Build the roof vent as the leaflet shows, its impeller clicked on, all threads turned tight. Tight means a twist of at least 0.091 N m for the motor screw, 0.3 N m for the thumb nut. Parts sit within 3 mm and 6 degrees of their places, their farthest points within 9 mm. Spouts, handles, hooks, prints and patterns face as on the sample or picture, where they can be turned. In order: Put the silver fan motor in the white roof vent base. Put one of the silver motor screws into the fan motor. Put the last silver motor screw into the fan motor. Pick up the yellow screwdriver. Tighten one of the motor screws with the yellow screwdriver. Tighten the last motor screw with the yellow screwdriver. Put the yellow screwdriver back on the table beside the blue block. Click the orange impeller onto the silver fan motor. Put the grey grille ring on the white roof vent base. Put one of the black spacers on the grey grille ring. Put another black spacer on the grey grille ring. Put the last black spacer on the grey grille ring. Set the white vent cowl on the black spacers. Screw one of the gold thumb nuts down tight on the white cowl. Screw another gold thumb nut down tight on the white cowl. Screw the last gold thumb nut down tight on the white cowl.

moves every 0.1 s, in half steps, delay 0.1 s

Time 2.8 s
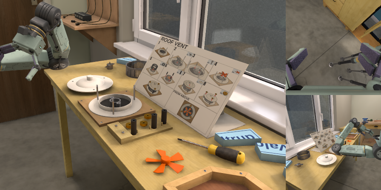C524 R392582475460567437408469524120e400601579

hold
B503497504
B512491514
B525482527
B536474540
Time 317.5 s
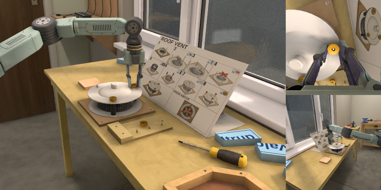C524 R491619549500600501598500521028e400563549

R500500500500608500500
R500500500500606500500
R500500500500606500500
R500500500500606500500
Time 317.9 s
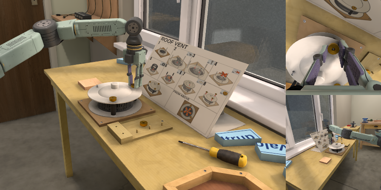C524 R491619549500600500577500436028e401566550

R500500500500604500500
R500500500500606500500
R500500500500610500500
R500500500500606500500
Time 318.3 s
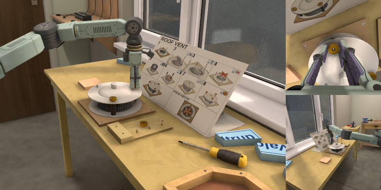C524 R491619549500600500507500400028e401569550

R500500500500606500500
R500502500500606500500
R500500500500606500500
R500500500500606500500
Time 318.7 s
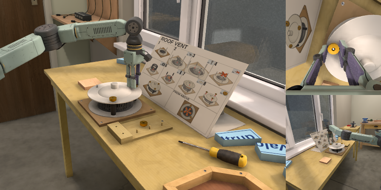C524 R491618549500600500433500426028e402570550

R500500500500608500500
R500500500500606500500
R500502500500608500500
R500502500500608500500
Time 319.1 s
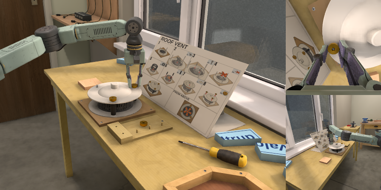C524 R491618549500600500400500495028e402572551

R500500500500606500500
R500502500499606498500
R500502500500608500500
R500502500500584500500
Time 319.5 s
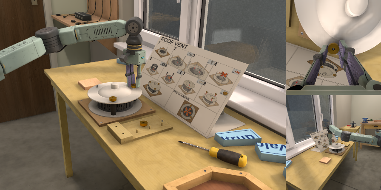C524 R491618549500600500427500568028e402573551

R500502500500542500500
R500500500500512500500
hold
hold
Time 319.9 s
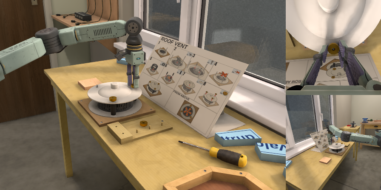C524 R491619549500600500457500590028e402574551

R500500500500522500500
R500500500500542500500
R502500499500550500500
R502500499500546500500
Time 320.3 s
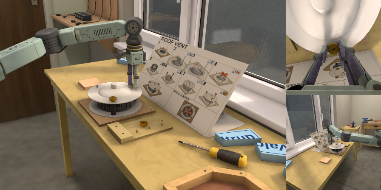C524 R491619549500600500472500596028e402574551

R502500499500530500500
hold
hold
R500500500499500498510
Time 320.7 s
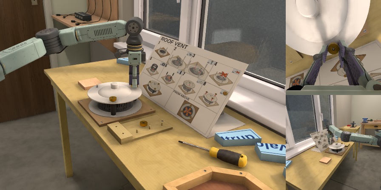C524 R491619549499600500493500600028e402574551

R500500500499500498508
hold
hold
R500500500500494500500
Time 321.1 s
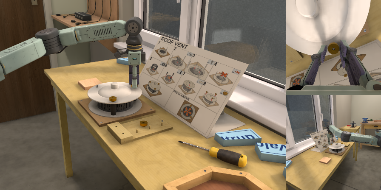C524 R491619549500600500493500600036e402574551

R500500500500460500500
R500498500500422500500
R500498500500404500500
R500498500500402500500
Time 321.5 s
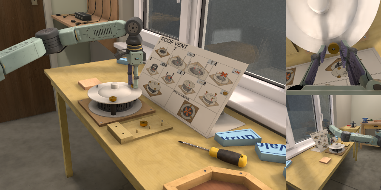C524 R491618549500600500464500593036e402574551

R500500500500404500500e500500500
R501500502500402500500
R500502500500404500500
R500500500500404500500
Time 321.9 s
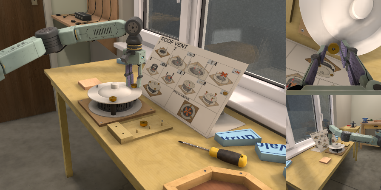C524 R491618549500600500411500545036e402573551

R500502500500402500500
R500504500500408500500
R500502500500444500500
R500500500500480500500
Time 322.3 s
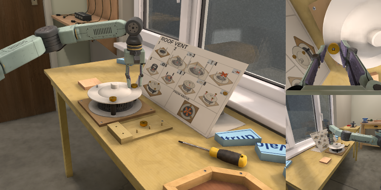C524 R491619549500600500403500476036e402572551

hold
hold
R500500500500500500480
hold
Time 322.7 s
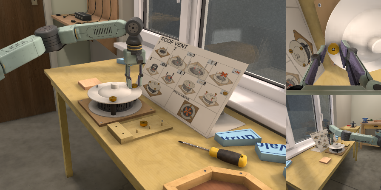C524 R491619549500600500405500467036e402572551

hold
hold
hold
hold
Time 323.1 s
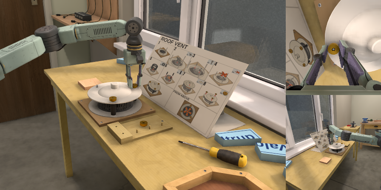C524 R491619549500600500406500467028e402572551

R500500500500504500500
R500500500500520500500
R500500500500538500500
R500500500500548500500
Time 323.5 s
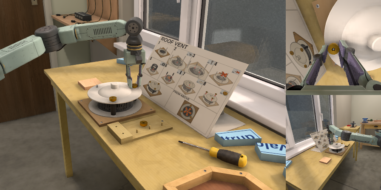C524 R491619549500600500403500476028e402572551

R500500500500546500500
R500500500500528500500
R500500500500510500500
hold
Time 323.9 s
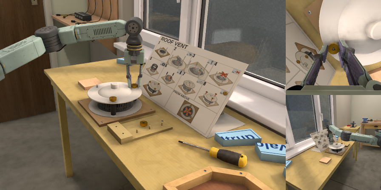C524 R491619549500600500400500501028e402572551

hold
R500500500500502500510
R500500500500502500508
hold
hold
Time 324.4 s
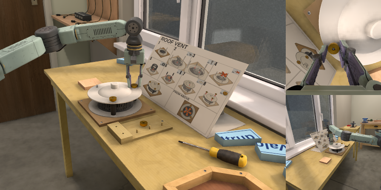C524 R491619549500600500400500502033e402572551

hold
hold
R500500500500500500464
R498500501
hold
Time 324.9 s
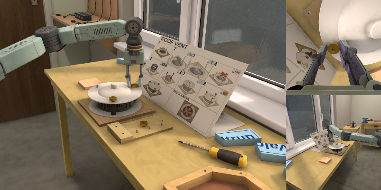C524 R491619549500600500400500502035e402572551

hold
hold
hold
R499500498500510500500
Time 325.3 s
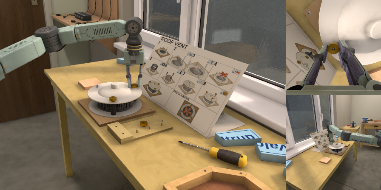C524 R491619549500600500400500502028e402572551

R499500498500532500500
R498500501498548501500
R498500501498552501500
R498502501502542499500
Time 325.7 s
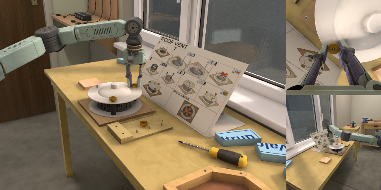C524 R491619549500600500401500517028e402573551

R500502500502522499500
hold
hold
R500502500500518500500
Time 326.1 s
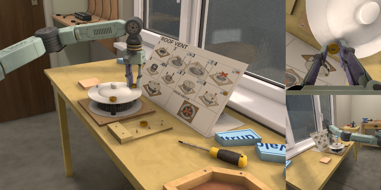C524 R491618549500600500408500539028e402573551

R500502500500534500500
R500502500500526500500
hold
hold
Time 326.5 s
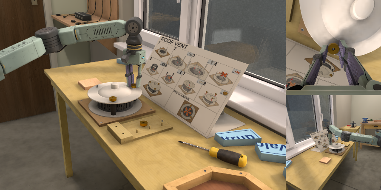C524 R491618549500600500415500552028e402573551

R500502500500546500500
R500502500500590500500
R498500501500606500500
R500500500500600500500
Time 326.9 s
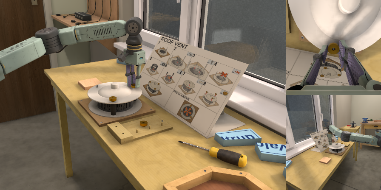C524 R491619549500600500437500578029e402574551

R498500501500564500500
R498500501500522500500
R500500500
hold
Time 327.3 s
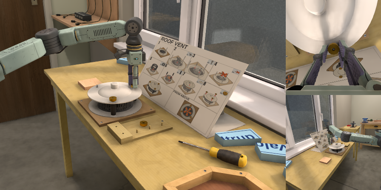C524 R491619549500600500479501598028e402574551

R500500500502502499510
R500500500502502499508
hold
hold
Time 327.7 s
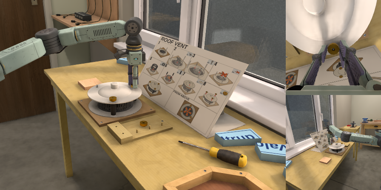C524 R491619549500600500480500598035e402574551

hold
hold
R499480498500498500503
R502464493500492500500
R507464470500460500500
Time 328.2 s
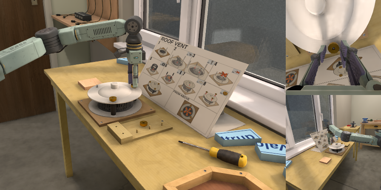C524 R491616548500600500478500598038e402574551

R511480444498424501500
R515492430500406500500
R514500426500400500500
R514504426500400500500
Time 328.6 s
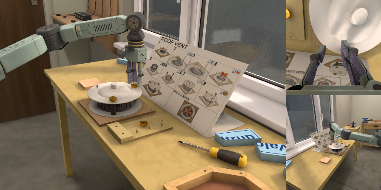C524 R493612536500600501430500571039e405570548

R515508424498398501500e525498481
R515510424498398501500e527500481
R516512427500398500500e525498479
R516514426500398500500
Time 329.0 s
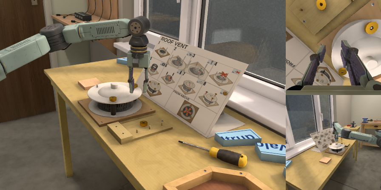C524 R496614520500600500400500503039e410569544

R515516424500398500500
R514522426500398500500
R515530428499400498500
R514542432499408498500
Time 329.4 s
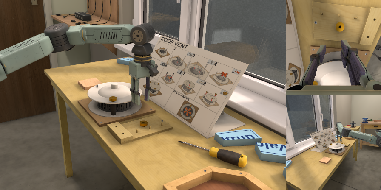C524 R500618504500600500425500433039e416568538

R512550446500424500500
R506548467498452501500
R503538484497476499500
R501522496
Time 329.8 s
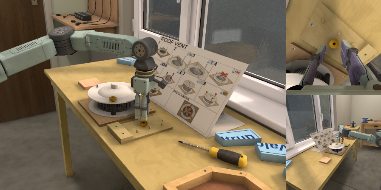C524 R502628494500600500464500407039e421570534

hold
hold
hold
R500514500
R500526500
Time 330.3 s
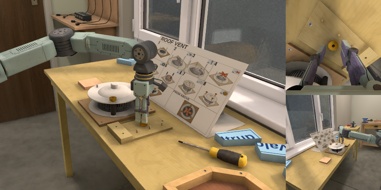C524 R502630493500600500466500406039e421571535

R500528500
R500520500
R500512500
hold
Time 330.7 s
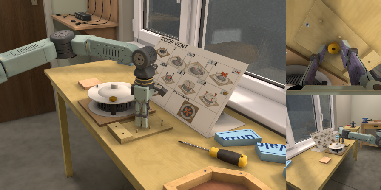C524 R502635493500600500466500406039e421574535

hold
hold
R500500500500500500477
hold
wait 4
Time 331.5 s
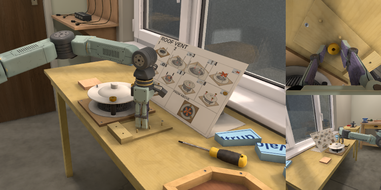C524 R502636493500600500466500406036e421574535

hold
hold
hold
hold
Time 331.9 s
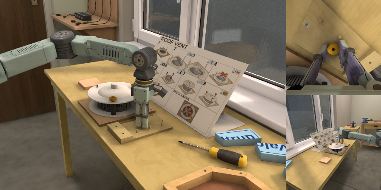C524 R502636493500600500466500406028e421574535

hold
hold
R500484500
R498466501500498500500
R492442507500488500500
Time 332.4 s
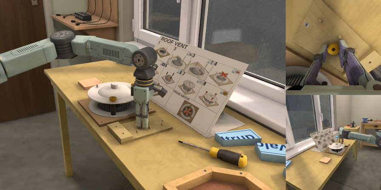C524 R502635493500600500466500406028e421573535

R483426518501472502500
R469422533500448500500
R455430548500426500500
R445442558500410500500
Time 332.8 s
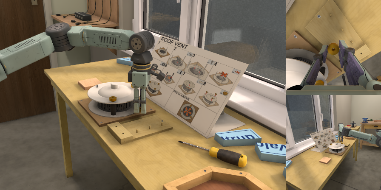C524 R498620497500600500487500401028e417565537

R443456563501402502500
R439466564499400503500e435478538
R439472564499398503500e433494541
R439480564501398502500e431488533
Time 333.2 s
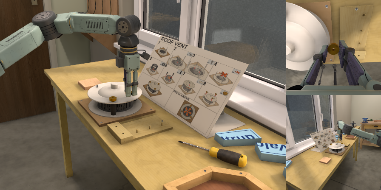C524 R486610510501600500554500416028e402557545

R441484563501400502500e435496532
R439484564500400500500e430498531
R441488563498400501500e428486523
R440492561499400503500e433500522
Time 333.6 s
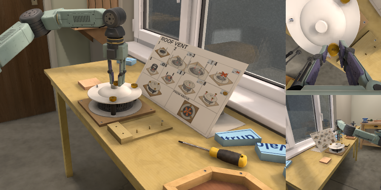C524 R472606524501600500597499477028e387556553

R440494561501400502500e435504519
R439502566501398502500e428492513
R442508561500404500500e430482506
R446524555500410500500
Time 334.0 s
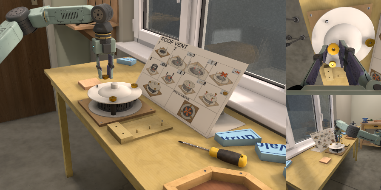C524 R459605538500600500587500550028e371555557

R455536548500424500500
R473540528501456502500
R490534509501482502500
R498522501500494500500
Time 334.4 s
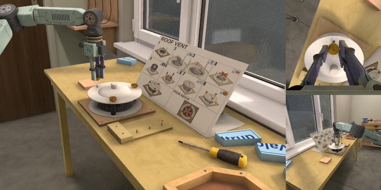C524 R450611548500600500549500587028e360553558

hold
hold
hold
R503504501
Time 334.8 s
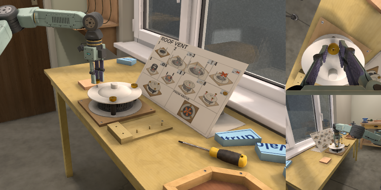C524 R449614548500600500546500589028e359554558

R503508501
R500510500
R500512500
R500514500
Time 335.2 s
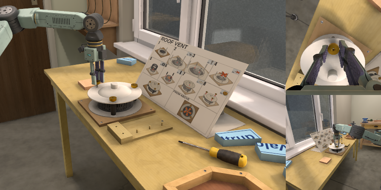C524 R450616548500600500547500588028e360554558

R500514500
hold
hold
hold
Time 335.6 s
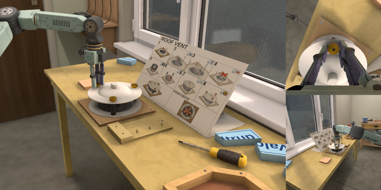C524 R450618548500600500547500588028e360556559

R501500502500546500500
R501500502500592500500
R501500502500608500500
R501500502500612500500e504538513
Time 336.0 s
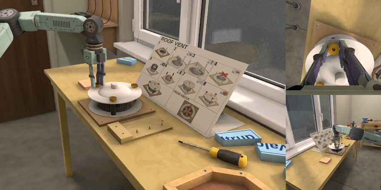C524 R450618548500600500573500568028e360558560

R501500502500612500500
R501500502500612500500
R503500501500612500500
R503500501500612500500
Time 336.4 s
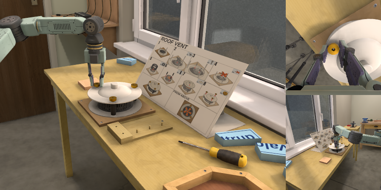C524 R450618548500600500600500491028e361565562

R503500501500612500500
R503500501500610500500
R503500501500610500500e508532506
R503500501499614498500e503510501
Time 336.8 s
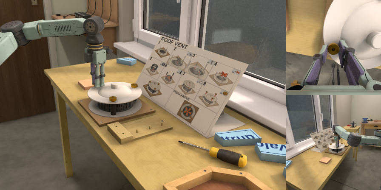C524 R450618548500600500561500421028e362570563

R503500501499614498500e497492499
R503500501501610497500
R503500501499610498500
R503500501500612500500e499494498
